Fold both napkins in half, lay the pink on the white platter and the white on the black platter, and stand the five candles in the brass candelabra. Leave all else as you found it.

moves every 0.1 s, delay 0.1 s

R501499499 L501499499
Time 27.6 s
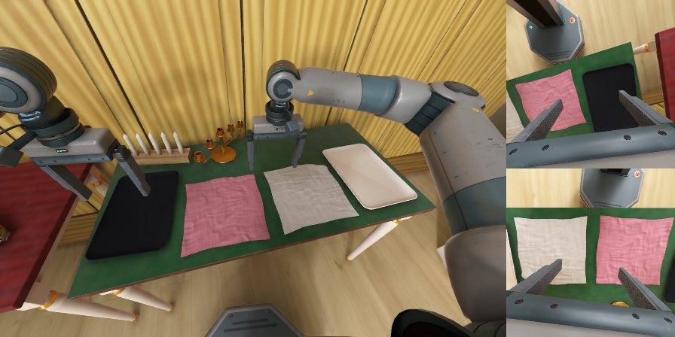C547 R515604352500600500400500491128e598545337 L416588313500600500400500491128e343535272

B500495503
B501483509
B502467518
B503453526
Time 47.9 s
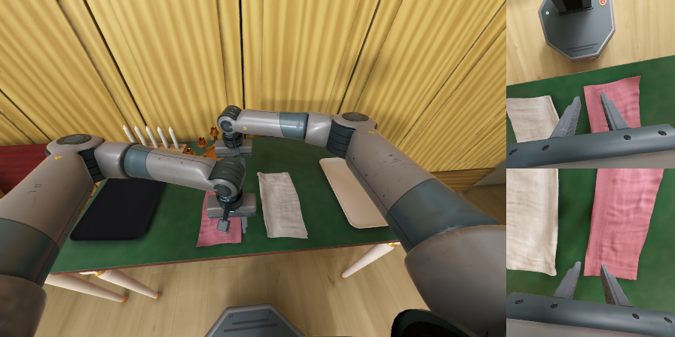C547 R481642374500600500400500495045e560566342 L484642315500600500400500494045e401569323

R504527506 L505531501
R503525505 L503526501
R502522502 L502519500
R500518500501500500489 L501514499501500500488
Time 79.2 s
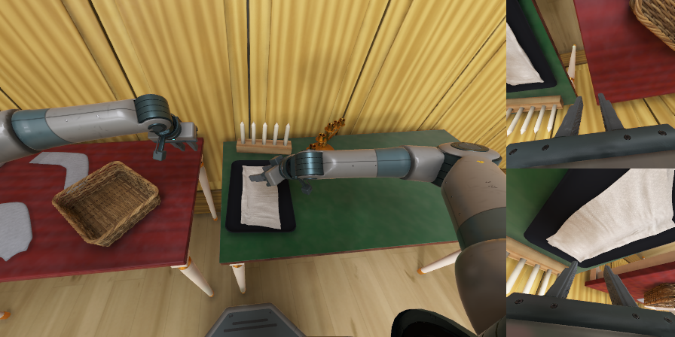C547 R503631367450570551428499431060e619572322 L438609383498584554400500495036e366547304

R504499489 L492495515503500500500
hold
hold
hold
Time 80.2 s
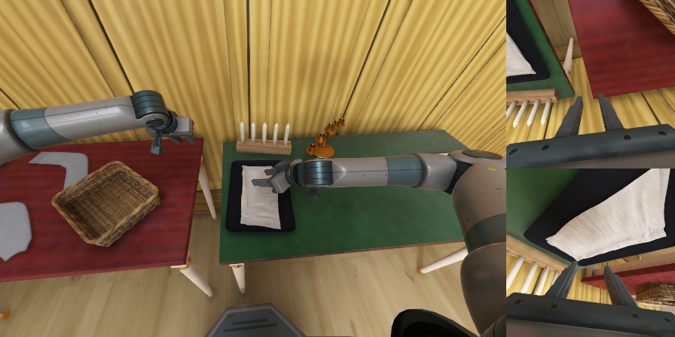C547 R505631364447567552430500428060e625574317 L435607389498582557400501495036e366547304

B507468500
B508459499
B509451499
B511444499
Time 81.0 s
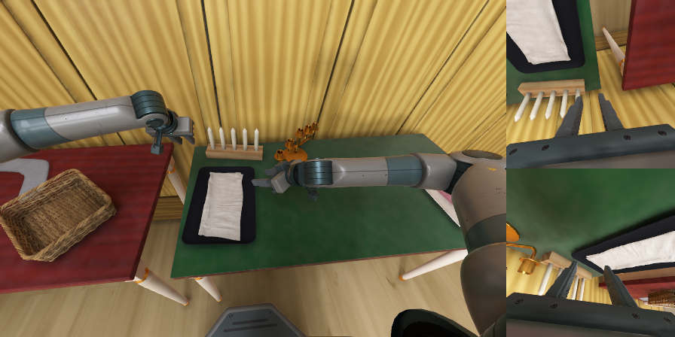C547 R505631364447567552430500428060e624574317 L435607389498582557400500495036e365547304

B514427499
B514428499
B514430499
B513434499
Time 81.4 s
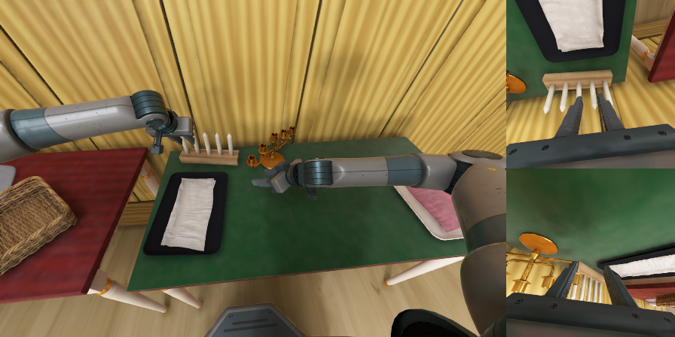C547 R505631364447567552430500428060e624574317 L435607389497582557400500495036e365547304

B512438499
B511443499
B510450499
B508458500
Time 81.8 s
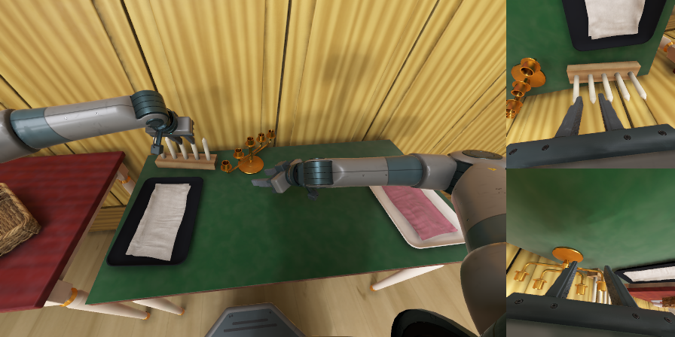C547 R505631363447567552430500428060e623574317 L434607388497582557400500495036e364547304

B506467500
B505476500
B503486499
hold
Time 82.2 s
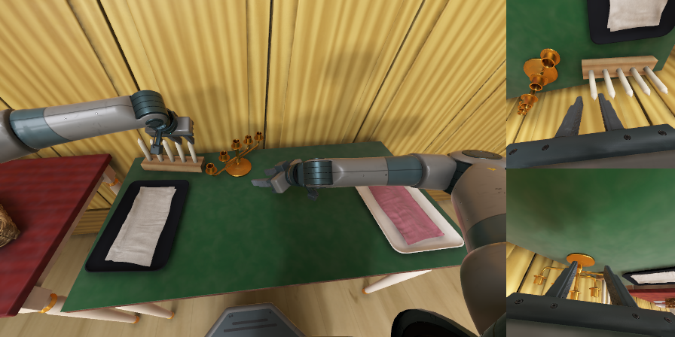C547 R504631363447567552430500428060e622574317 L434607388497582557400500495036e363547303

hold
hold
hold
hold
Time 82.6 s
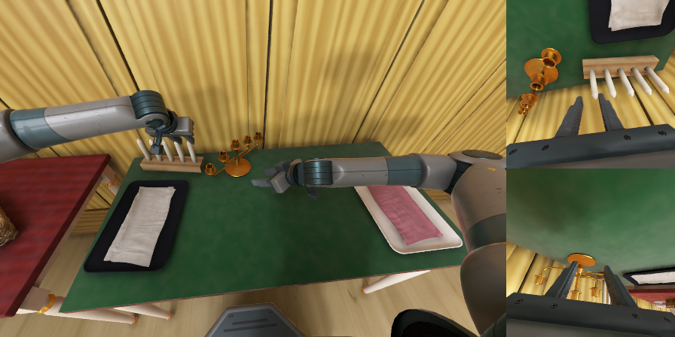C547 R505631364447567552430500428060e625574317 L435607389498582557400500495036e366547304

L498511507
R500499499 L494524514500499500500
L491536521
L491538524
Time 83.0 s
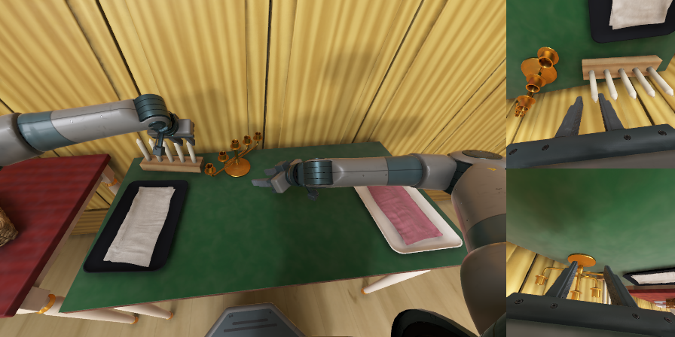C547 R505631364447567552430500428060e624574317 L433614393497582557400500494036e366551305

L494535523
L497531520e512515509
L498526518
L499523516
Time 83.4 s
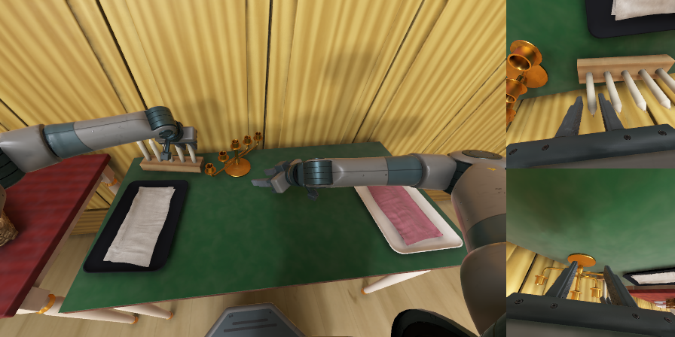C547 R505631363447567552430500428060e624574317 L431626400497582557400500494036e370557307

L499515511
hold
hold
L500499498501500500474
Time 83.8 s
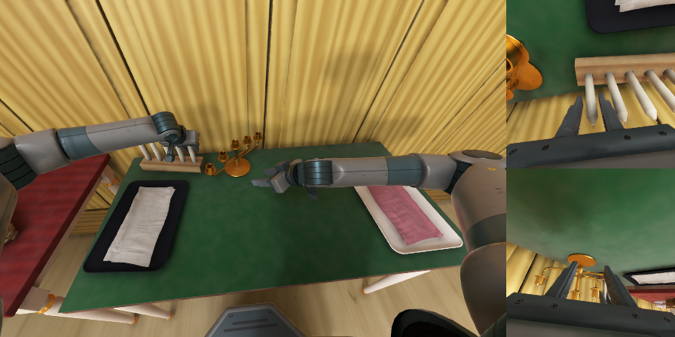C547 R505631363447567552430500428060e624574317 L431630403497582557400500494036e371559308

hold
hold
hold
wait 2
R497504510 L500484500
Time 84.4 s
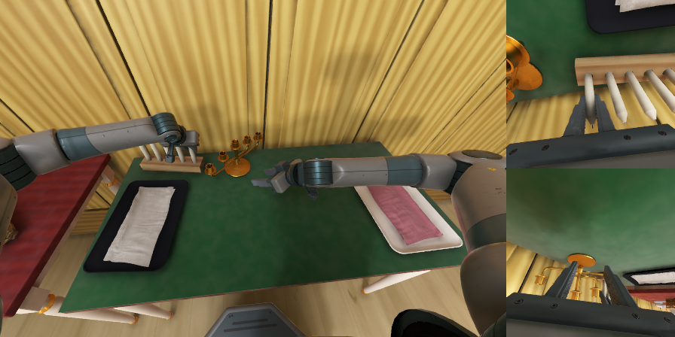C547 R505631364447567552430500428060e624574317 L431630403497582557400500494019e371559308

R494510521500499500500 L501467500
R491518534 L502447500
R490523539500498500500 L504438500e503467505
R491524536 L510432501500501500500e506464507
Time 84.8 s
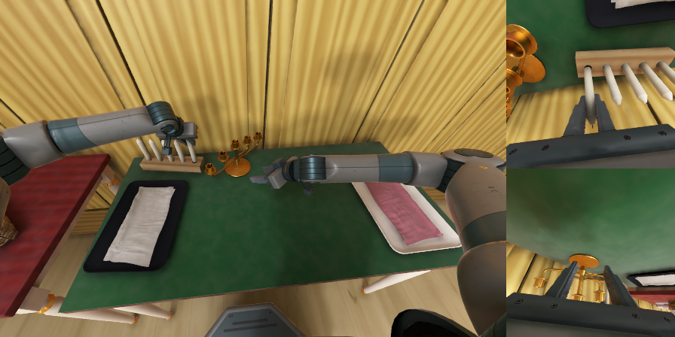C547 R503635371446567551431500428060e622575319 L431619403497582558400500494019e370555308

R493521528501498500500 L517432503e511463509
R496513516 L524434505500502500500e518466513
R499506507 L531438507500503500500e524468516
L541448510500505501500
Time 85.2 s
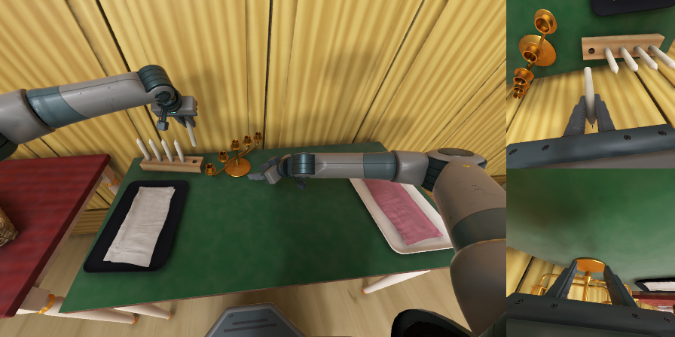C547 R500642381445567550433500426060e616577322 L438593405498582557400500496019e375540311

L552460513500507500500
L561477515500508500500
L566488517500508500500e551493527
L568496517501508500500
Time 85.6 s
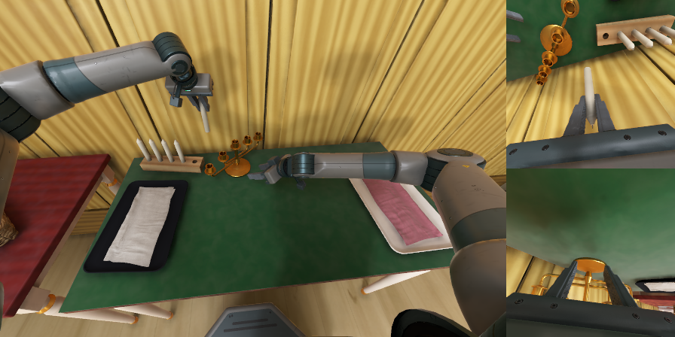C547 R500642381445567550432500426060e616577322 L455584410502582557400500504019e385535317

L568498517501508500500
L568498517501508500500
L568498517501508500500e560503520
L568499517501508500500e562501517
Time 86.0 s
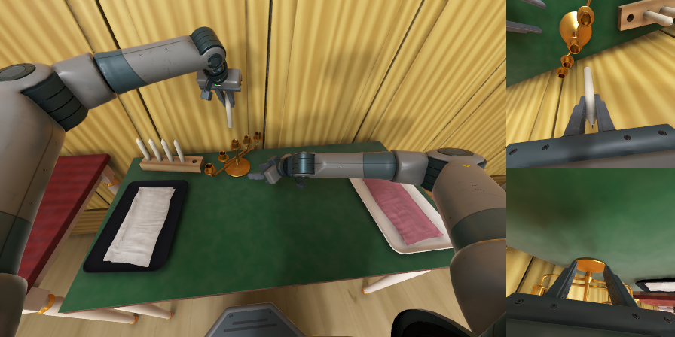C547 R500642381445567550432500426060e616577322 L481583417508582556401500514019e408534328

L566501517501508499500
L556507518501507499500
L543516520501505499500
L526523521501503500500
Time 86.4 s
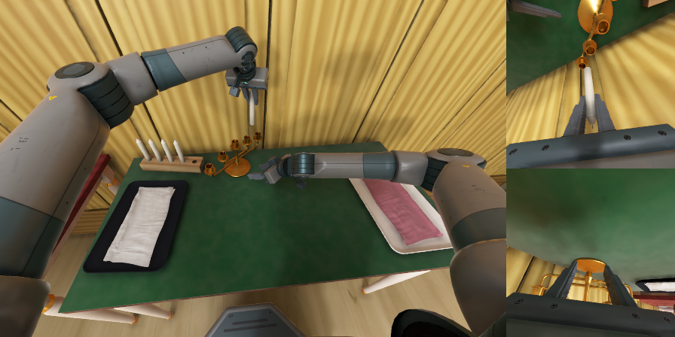C547 R500642381445567550432500426060e616577322 L502585424513582555403500523019e427536332

L513526519
L504519512
hold
hold
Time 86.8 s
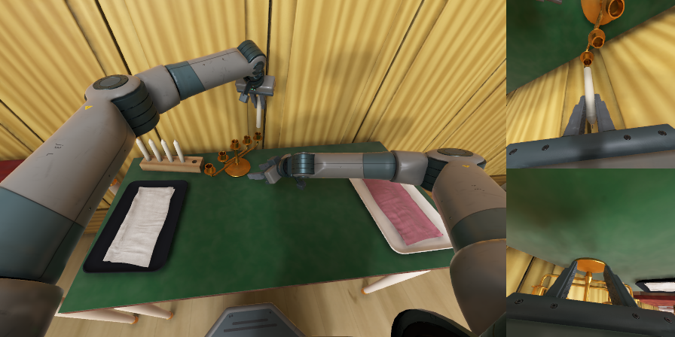C547 R500642381445567550432500426060e616577322 L505593429513582555403500524019e434541332

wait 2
L498499499
hold
R498499499
L497498499
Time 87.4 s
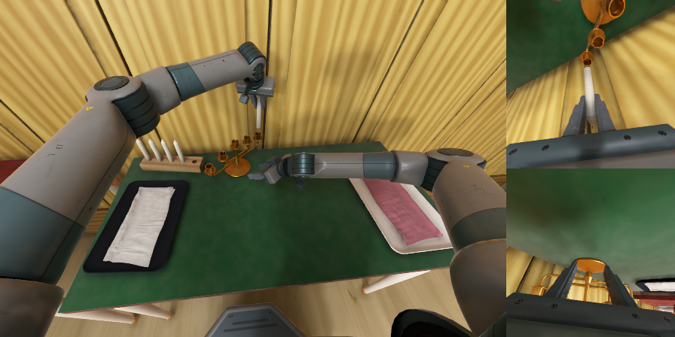C547 R500642381445567550432500426060e616577322 L505593429513582556403500524019e434541332

hold
hold
hold
hold
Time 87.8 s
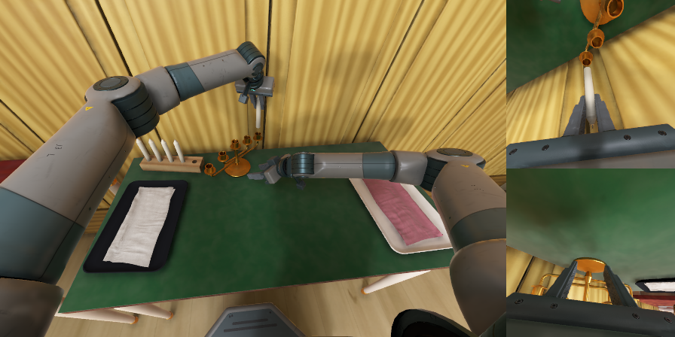C547 R500642381445567550432500426060e616577322 L505593429513582556403500524019e434541332

R488502509 L499504498
R477504519 L499509498
R463507532 L498516498
R457508538 L498519498
R459508536 L498518498e501510500
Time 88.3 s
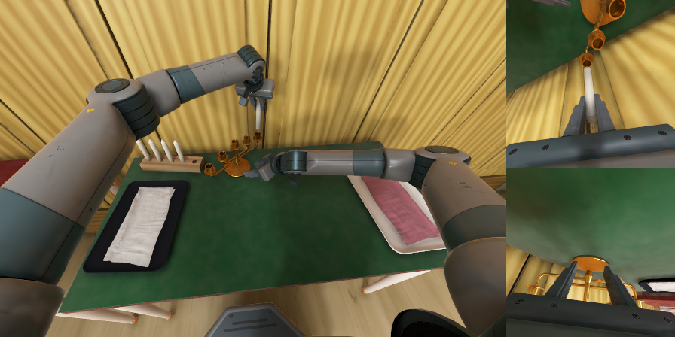C547 R494643387445567550433500426060e609578326 L505596429513582556403500524019e433543333

R467507529 L500515497e502507500
R481512517 L500511497
R492518507 L500510497
R498517501 L500514498
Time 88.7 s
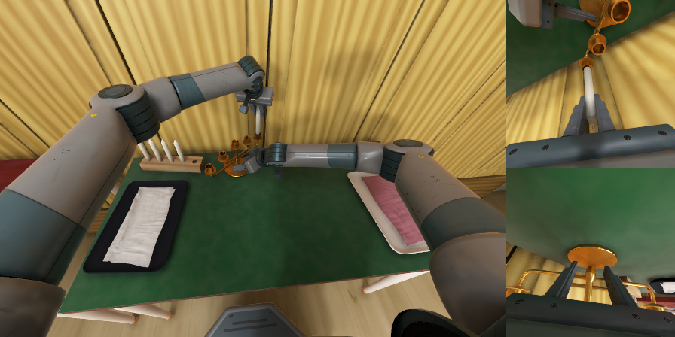C547 R482647397445567550433500426060e595579332 L505602429513582556403500524019e433545332

R500513499 L500519499
L499527499
R500513499499501498500 L499530500
L499523500
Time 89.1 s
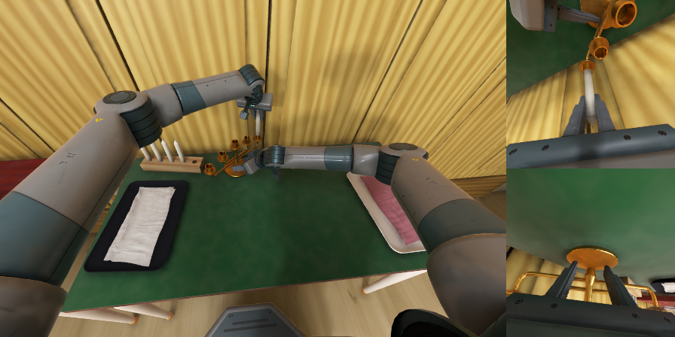C547 R481649399443565550433499426060e594581333 L505608430513581557403499524019e433550334

L499517499
hold
hold
L499509500
L499502500498500500517
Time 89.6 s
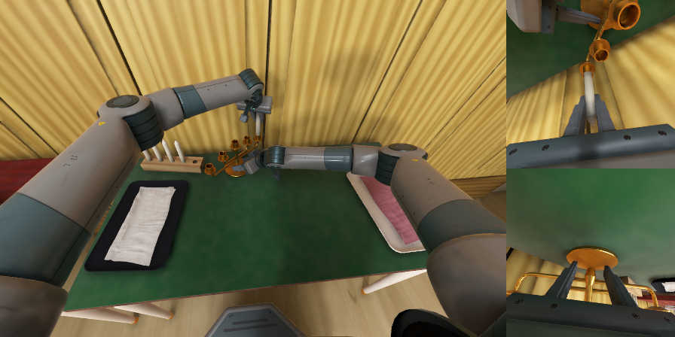C547 R481649400444565551432499426060e594582334 L505608431514581557403499524019e433551335

L499501500
hold
hold
R500511499 L498495497
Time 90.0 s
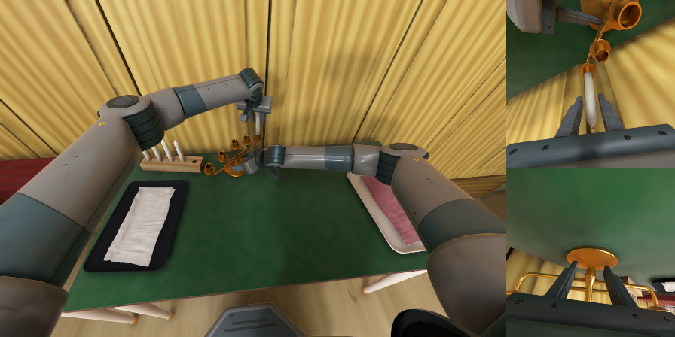C547 R481648399444565551432499426060e594581332 L505609430514582556403500524036e433550333

R501501499 L496487490
R503491497e497496503 L493476480e481483499
R514486487e515487498 L489463469e470475496
R526482474 L483457460500499500500e463471495
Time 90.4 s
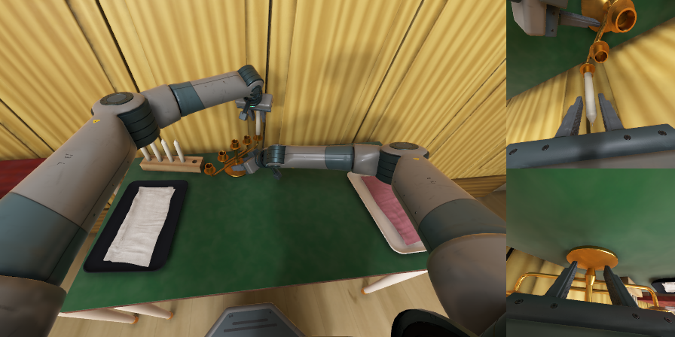C547 R482648398445567550432499427060e596579331 L504604425514582556403500524036e428545332

R538484463 L469467459500497500500
R541489459 L453484464499495500500
R536493465 L439500472499493500500
R527496473 L434507475499492500500e442504483
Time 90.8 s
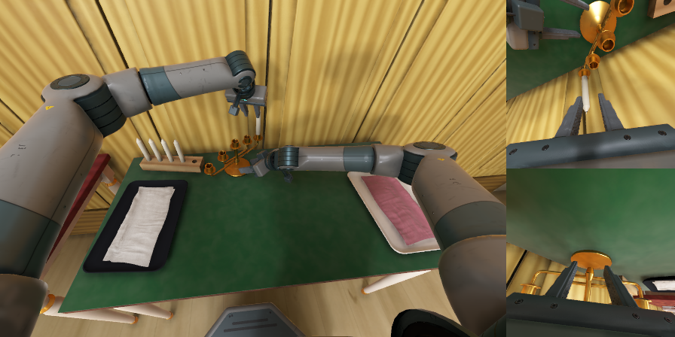C547 R492642388445567551432500427060e607577327 L495594414512581557402499521036e415540330

R515498484 L433510476499492500500e445503481
L433510475499492500500e447503479
L434509475500492500500e448504476
L434509476500492500500
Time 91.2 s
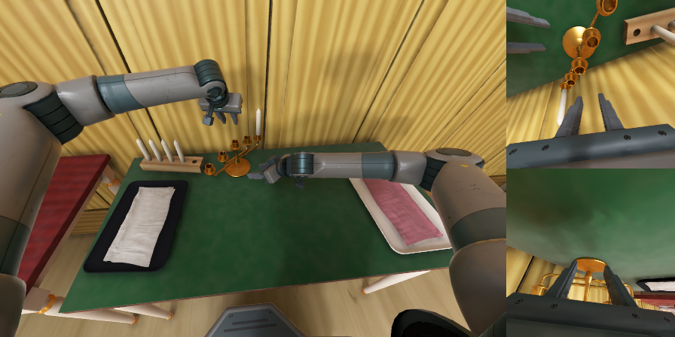C547 R500642381445567551432500427060e616577322 L470597405506582557401500511036e390541321

L434511477499491500500
L434513479499491500500
R500499499 L435516481499492500500e457511470
L436520484500493500500e461511470
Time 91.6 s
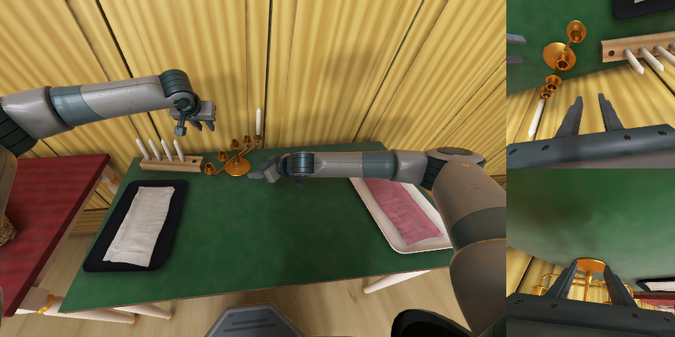C547 R500641381445567550432500427060e616576322 L448601397500582558400500501036e374544311

L437525489500493500500e464512471
L439528493500494501500
L448526496500495500500
L460521497500496501500
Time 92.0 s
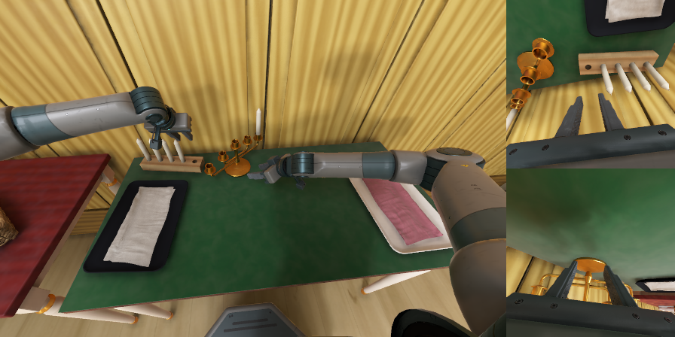C547 R500642381445567550432500427060e616577322 L426610394496582557400500493036e362548300

L477512498500497500500
L490505499
hold
hold
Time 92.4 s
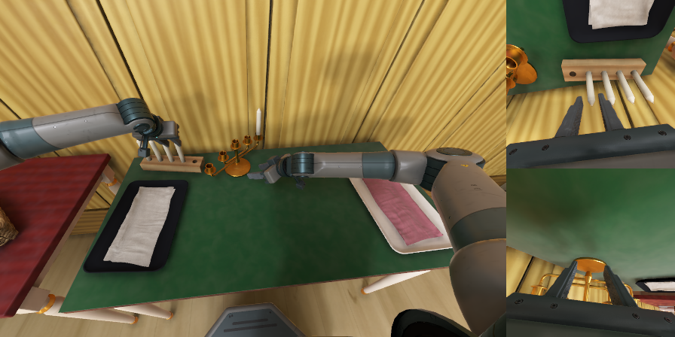C547 R500642381445567550432500427060e616577322 L418614393494582557401500490036e359550298

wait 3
L501499499
R501499498 L502499499
L503499499
hold
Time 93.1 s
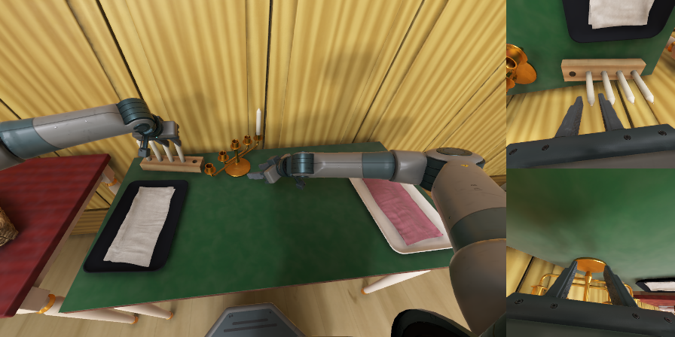C547 R500642381445567550432500427060e616577322 L418614393494582557401500490036e360550298

L501498499
hold
hold
L499507505
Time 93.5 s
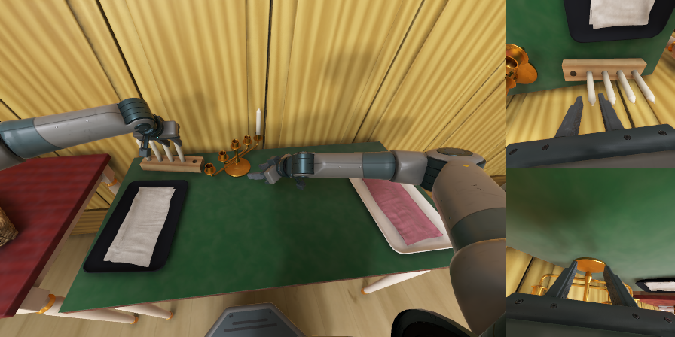C547 R500642381445567550432500427060e616577322 L419614393494582557401500490036e360550298

L499516511
L499523515
L499523515
L499522514e511511510
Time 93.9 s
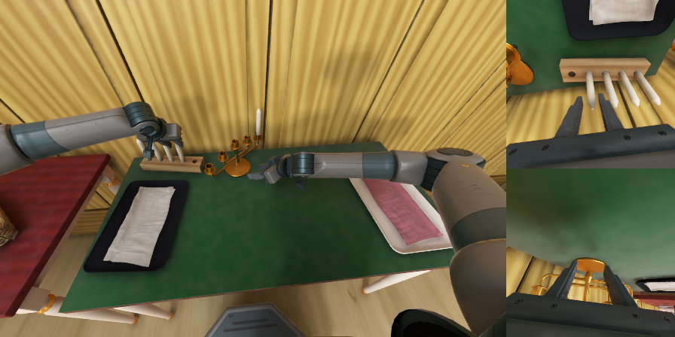C547 R500642381445567550432500427060e616577322 L418621398494582557401500490036e362554300

L499520514e511509510
L499520513
L499518512
L500512508
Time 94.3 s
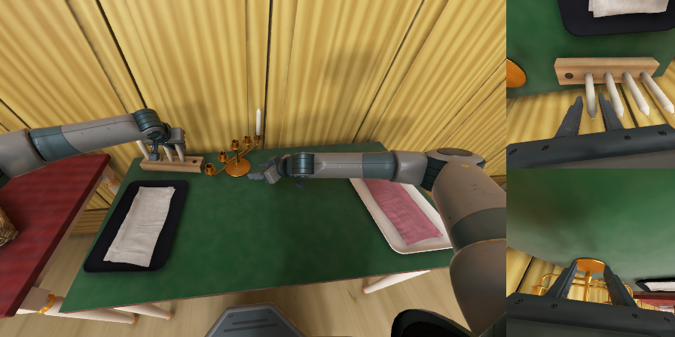C547 R500642381445567550432500427060e616577322 L418627402494582557401500490036e364556302

hold
hold
L500498499500500500474
hold
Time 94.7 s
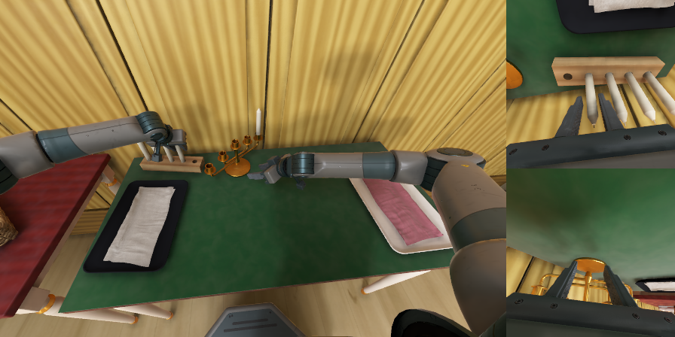C547 R500642381445567550432500427060e616577322 L418630404494582557401500490033e366558303

hold
hold
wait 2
L501485499
L501470499
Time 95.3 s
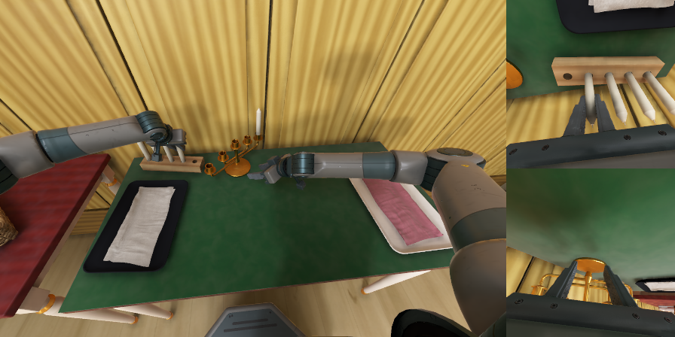C547 R500642381445567550432500427060e616577322 L418629404494582557401500490019e366558303

L502452499
L504443499e500471502
L513440499500501500500e505469507
Re499499501 L523440501500503500500e511469510
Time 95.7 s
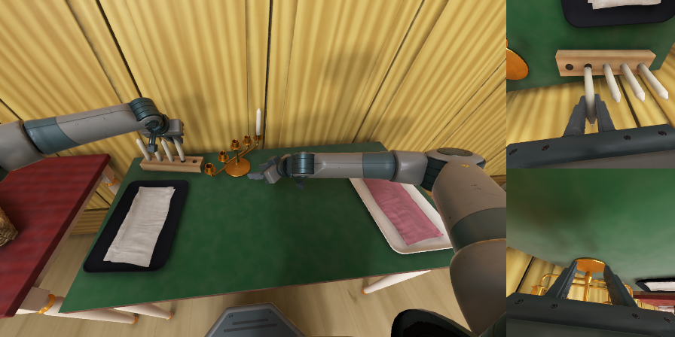C547 R500642381445567550432500427060e616577322 L419614404494582557401500490019e365549303

L532443501500504500500e516473514
L536445502500504500500e520473516
L541449502500505500500e524474518
L545455502500505500500e527476519
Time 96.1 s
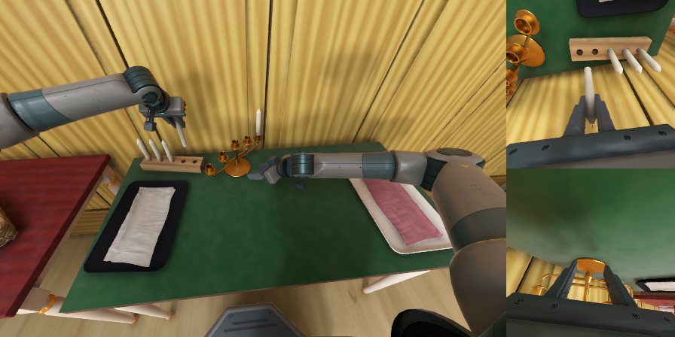C547 R500642381445567550432500427060e616577322 L429595405497582557400500494019e371539308

L553465503500506500500e531482521
L559475503500507500500e537486524
L564486504500508500500
L565494504501509500500
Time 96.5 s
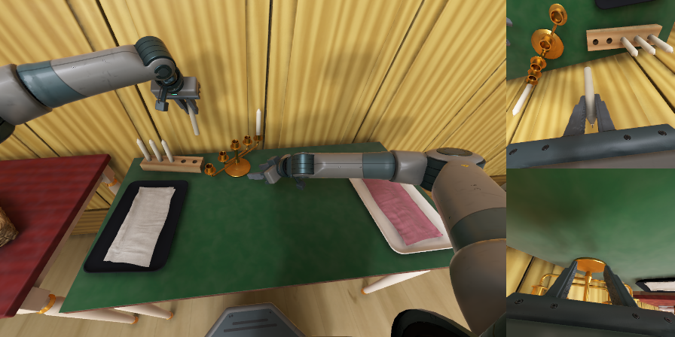C547 R500642381445567550432500427060e616577322 L444584406500582557400500500019e379534313

L565497504501509500500
R500499499 L565499503501508500500e544500522
L565499503500508500500e547498521
L565500504500508500500
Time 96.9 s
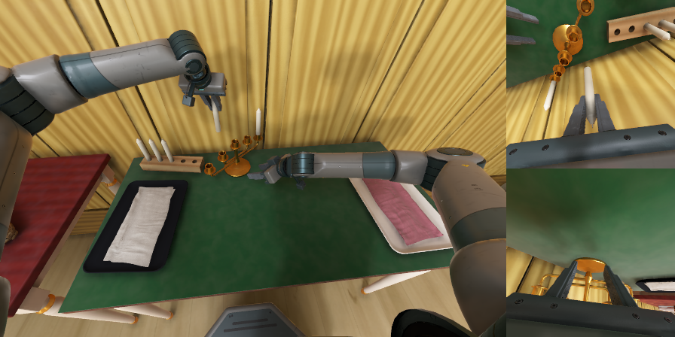C547 R500642381445567550432500427060e616577322 L467583408506582557401500510019e393533321

L560502506500508500500
L553505510501506499500
L537511515501504499500
L521514518
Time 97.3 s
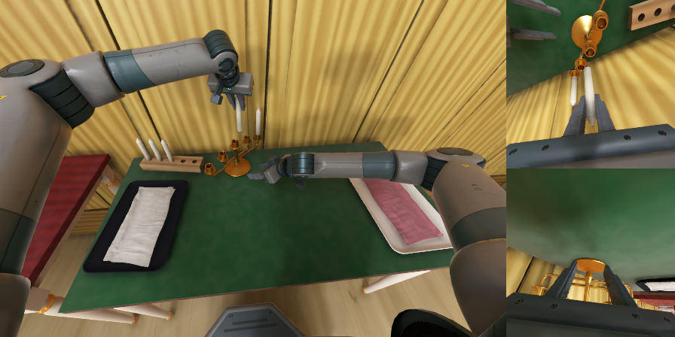C547 R500642381445567550432500427060e616577322 L488584411510582556402499519019e408533327

L507511514
L501505507
hold
hold
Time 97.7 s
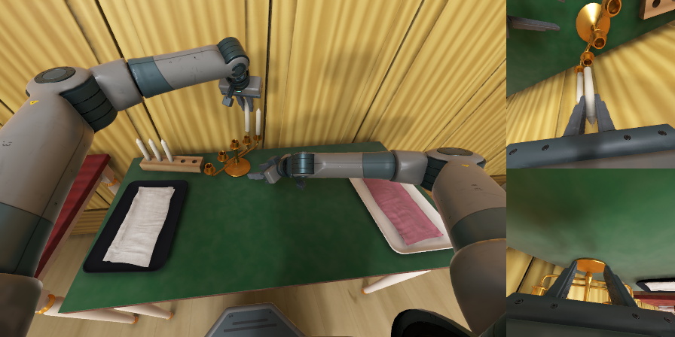C547 R500642381445567550432500427060e616577322 L493588416512582556402500521019e415537329

hold
L499499499
hold
L498499499
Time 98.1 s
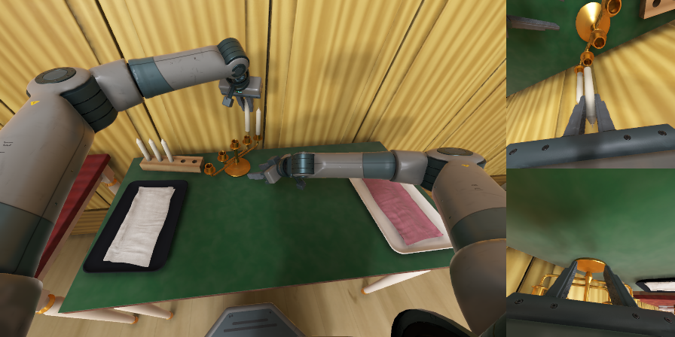C547 R500642381445567550432500427060e616577322 L493588416512582556402500521019e415537330

hold
hold
L497510499
L497521499e500510501
L496529499
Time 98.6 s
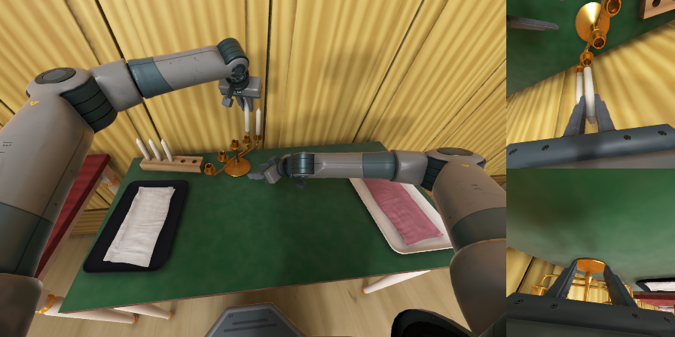C547 R500642381445567550432500427060e616577322 L493590416512582556402500521019e414538330

L497527499
L498525498
L499525498
L499526498
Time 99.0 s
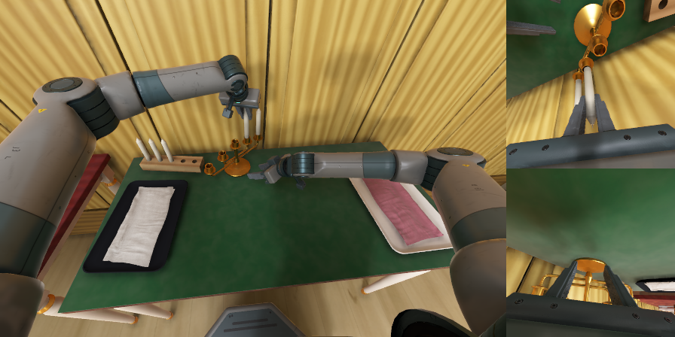C547 R500642381445567550432500427060e616576322 L492598416512582556402500521019e414541330

L499529499
L499523499
hold
hold
